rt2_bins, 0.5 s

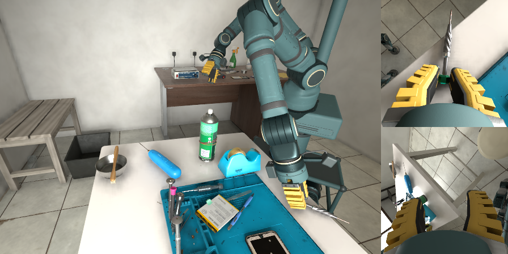R 461 226 185, 5 60 -80, -4 -80 -60, 61. L -1 646 19, -45 4 -89, 8 100 0, 15. Camera 75 1119 415, 42 -78 -46, -87 -48 3

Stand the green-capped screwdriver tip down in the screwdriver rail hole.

0 128 128 128 128 128 128 79 130 116 166 127 128 128 234
